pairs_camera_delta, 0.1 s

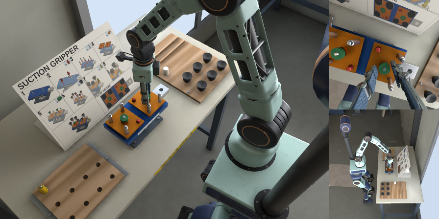R -67 -54 1083, 0 57 82, 9 -82 57, 38. Base. Camera 1794, 0 -57 -82

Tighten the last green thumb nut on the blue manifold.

position x=+0 y=-1 z=+0 rotation rx=+0.1 ry=-15.5 rz=-22.1 | base forward=+0 left=+0 turn_left=+0.0
